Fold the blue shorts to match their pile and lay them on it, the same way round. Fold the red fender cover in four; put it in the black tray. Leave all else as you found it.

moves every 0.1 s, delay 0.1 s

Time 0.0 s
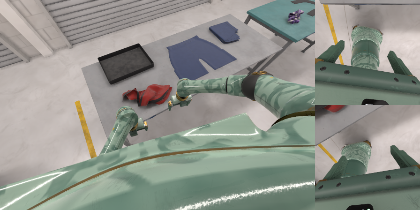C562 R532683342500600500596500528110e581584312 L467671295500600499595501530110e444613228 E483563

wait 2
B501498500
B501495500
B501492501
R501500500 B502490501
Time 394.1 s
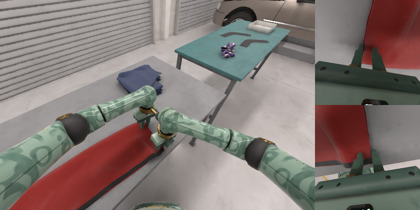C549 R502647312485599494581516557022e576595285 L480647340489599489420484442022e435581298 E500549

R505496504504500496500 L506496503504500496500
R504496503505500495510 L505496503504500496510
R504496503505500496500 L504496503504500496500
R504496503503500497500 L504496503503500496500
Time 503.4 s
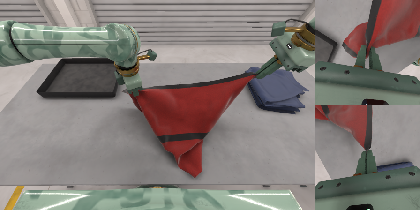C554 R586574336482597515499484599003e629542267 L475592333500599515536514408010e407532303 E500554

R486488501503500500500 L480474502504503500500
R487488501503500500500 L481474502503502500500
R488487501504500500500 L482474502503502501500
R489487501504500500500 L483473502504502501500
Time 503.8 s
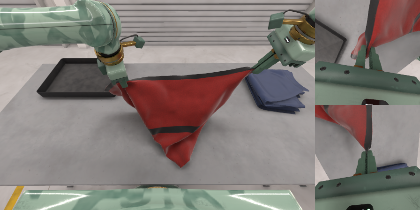C554 R580569336483596520499479598003e628541269 L466581334500598521532520407010e399527299 E500554

R489487501504500500500 L484471502504501501500
R490486502504500500500 L484471503503501501500
R490486502504500500500 L485471503503502501500
R491486501504500500500 L487473502503502501500
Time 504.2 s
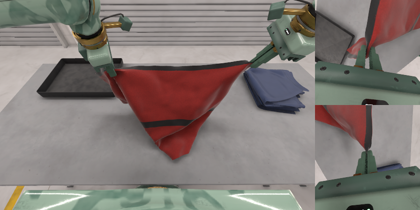C554 R576563337483595526499474596003e627539271 L459569335500597526530525408010e393521294 E500554

R493487501503500500500 L489476502503501501500
R495490501502500501500 L491481502503501500500
R496493501502500501500 L494486501
R497497500501500500500 L497493500
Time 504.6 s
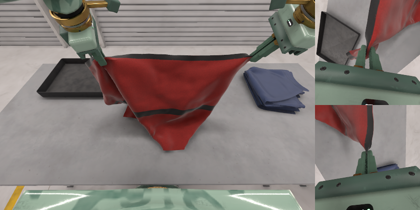C554 R573558338482594530499470595003e626538273 L454559336500595530528529408010e390516290 E500554

R499499500 L499497500500500501500
hold
hold
hold
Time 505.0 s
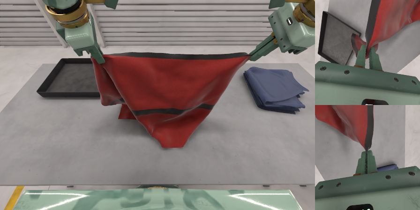C554 R572558338482594530499469595003e626537273 L454558336499595530528529408010e390516289 E500554

R500499499
R500498499 L500498499
R500494499e500494498 L500494499e500496499
R500488499e500488497 L500488499501500500500e500489497
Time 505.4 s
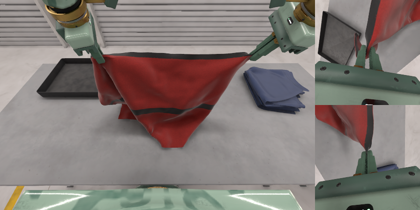C554 R572558338482594530499469595003e626538273 L454558336499595530528529408010e390516289 E500554

R500482498501500500500e499482497 L500483498e501482495
R500478498e499480498 L500479498e501479495
R500475499e498479499 L500475499e502477495
R500479500e498481499 L500478500e502480496
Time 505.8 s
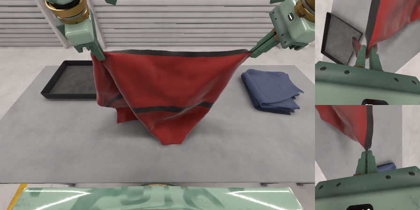C554 R572556340482594531499469595003e625537275 L454556338500595531528530409010e390515290 E500554

R500483500e498483498 L500483500e501483497
R500481499e498481498 L500481500e501481497
R500478499e498478497 L500478499e501478496
R500478499e498477498 L500478498e501478496
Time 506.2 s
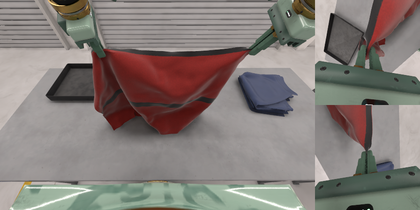C554 R572556342482594530499469595003e624537277 L454556341499595531528530409010e391515291 E500554

R500479499e498478498 L500479499e501479496
R500480500e499480498 L500480500e501480497
R500480500e498480499 L500480500e501480497
R500481500e498480499 L500481500e501480497
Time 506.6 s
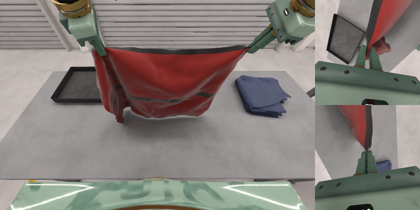C554 R572556345482594530499469595003e624536278 L454556343499595531528530409010e392515292 E500554

R500482499e499481499 L500482499e501481498
R500480499e499480499 L500480499e501480498
R500479500e499479499 L500479500e501480498
R500479500e499479499 L499479500e501480498
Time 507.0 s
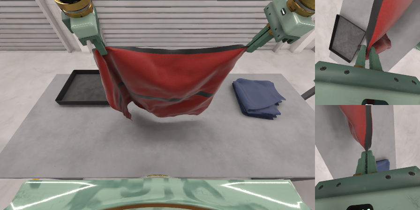C554 R572556347482594530499469595003e623537280 L454556345499595531528530409010e392515293 E500554

R500480500e499480499 L499480500e500480498
R500479499e499478499 L500479500e501479498
R500480499e499479499 L500480499e501480498
R500484500e499483499 L500484499e500483499
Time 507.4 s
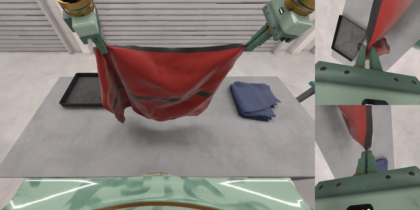C554 R572556348482594530499469595003e623536281 L454557347499595531527530409010e393514293 E500554

R500489500500500500500e500485499 L500488500e500486500
Le500492500
hold
hold
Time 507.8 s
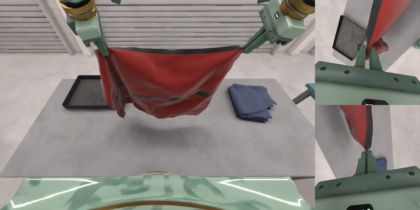C554 R572559349482594530499469595003e623536281 L454559348499595531528530409010e393515294 E500554

hold
hold
hold
hold
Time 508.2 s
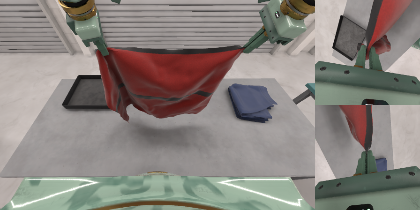C554 R572558349482594530499469595003e623536281 L454559347499595531528530409010e393515294 E500554

hold
hold
hold
hold
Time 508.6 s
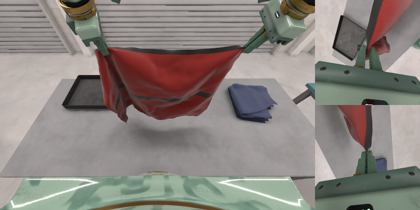C554 R572558349482594530499469595003e623536281 L454559347499595531528530409010e393515294 E500554

hold
hold
hold
hold
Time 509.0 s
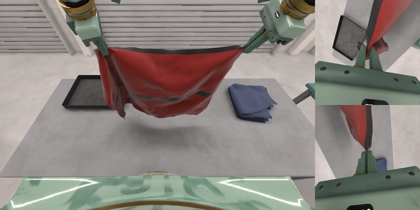C554 R572558349482594530499469595003e623536281 L454559347499595531528530409010e393515294 E500554

hold
hold
hold
hold
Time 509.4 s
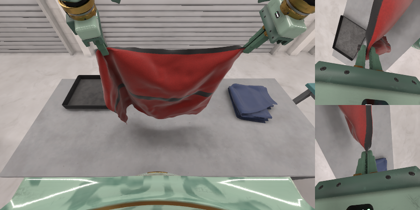C554 R572558349482594530499469595003e623536281 L454559347499595531528530409010e393514294 E500554

hold
hold
hold
hold
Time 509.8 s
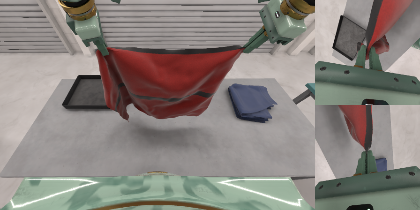C554 R572558349482594530499469595003e623536281 L454559347499595531528530409010e393514294 E500554

hold
hold
hold
hold
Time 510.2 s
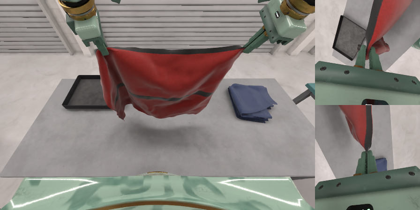C554 R572558349482594530499469595003e623536281 L454559347499595531528530409010e393514294 E500554

hold
hold
hold
hold
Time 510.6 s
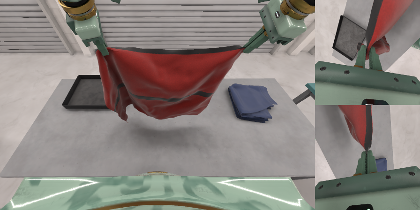C554 R572558349482594530499469595003e623536281 L454559347499595531528530409010e393514294 E500554

hold
hold
hold
hold
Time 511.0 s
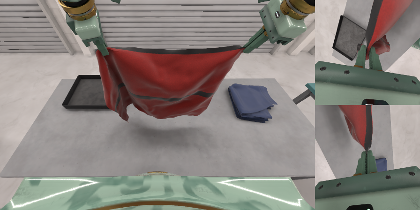C554 R572558349482594530499469595003e623536281 L454559347499595531528530409010e393514294 E500554

hold
hold
hold
hold
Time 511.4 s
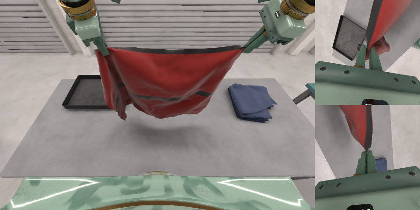C554 R572558349482594530499469595003e623536281 L454559347499595531528530409010e393514294 E500554

hold
hold
hold
hold
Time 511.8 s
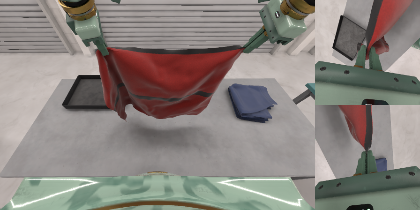C554 R572558349482594530499469595003e623536281 L454559347499595531528530409010e393514294 E500554

hold
hold
hold
hold
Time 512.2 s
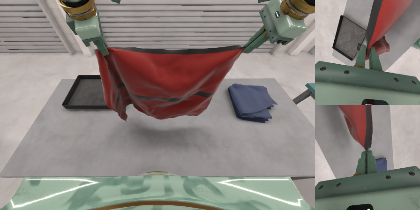C554 R572558349482594530499469595003e623536281 L454559347499595531528530409010e393514294 E500554

hold
hold
hold
hold
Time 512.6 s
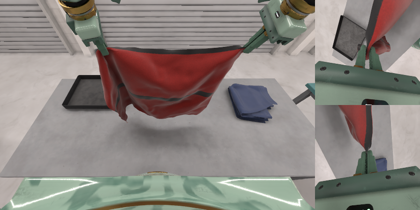C554 R572558349482594530499469595003e623536281 L454559347499595531528530409010e393514294 E500554

hold
hold
hold
hold
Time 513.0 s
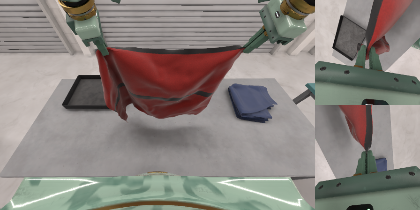C554 R572558349482594530499469595003e623536281 L454559347499595531528530409010e393514294 E500554

hold
hold
hold
hold
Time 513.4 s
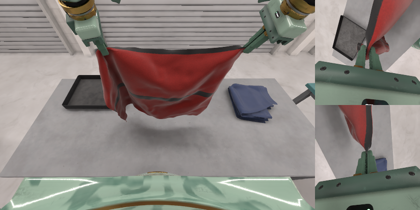C554 R572558349482594530499469595003e623536281 L454559347499595531528530409010e393514294 E500554

hold
hold
hold
hold
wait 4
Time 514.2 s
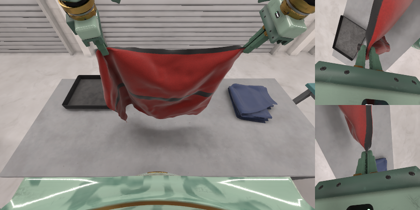C554 R572558349482594530499469595003e623536281 L454559347499595531528530409010e393514294 E500554

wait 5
R499500510501500500500 L499500510
R498501521502500500500 L499502521501500500500
R499503531503500500500 L500505530503500500500
R500506534504500500500 L501507534504501500500
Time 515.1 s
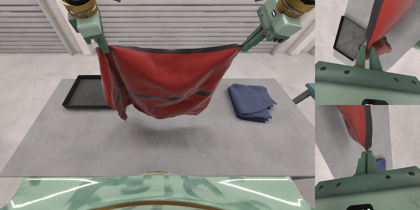C554 R572559354482593531499468595003e620536284 L454559352499595531528530409010e394516296 E500554

R500508525504500500500 L501509526504501499500
R501508514504500500500 L501511514504500499500
R503511502502500500500 L503514502502500499500
R505514494500500500500 L506517494499501499500
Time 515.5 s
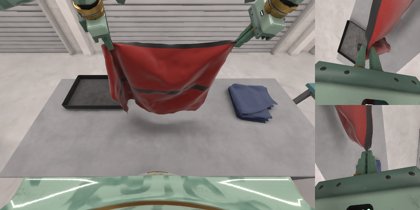C554 R572562365482592535498464593003e616539288 L454563363500593536527535410010e397520299 E500554

R509518489498500500500 L510522489498501498500
R512521487 L512526486498501498500
R514524484498500500500 L514528484498501498500
R515524482498500500500 L515529482498501498500
